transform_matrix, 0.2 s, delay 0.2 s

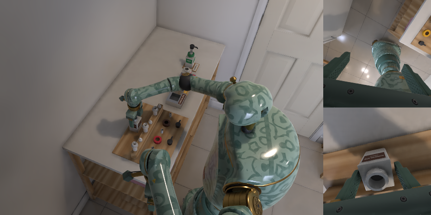R 547 -296 85, 0 0 -100, -24 -97 0, 71. L 350 218 408, 0 0 -100, 0 -100 0, 110. Base. Camera 300 562 1292, 7 -63 -77, -99 -15 3
right matrix: 0.970 -0.243 0.003 0.547 -0.243 -0.970 0.003 -0.296 0.002 -0.004 -1.000 0.085; gripper: 0.071
left matrix: 1.000 0.001 -0.002 0.350 0.001 -1.000 -0.001 0.218 -0.002 0.001 -1.000 0.408; gripper: 0.110
base: 0.000 0.000 0.000

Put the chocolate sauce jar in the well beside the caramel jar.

right matrix: 0.970 -0.243 0.004 0.547 -0.243 -0.970 0.003 -0.296 0.003 -0.004 -1.000 0.084; gripper: 0.050
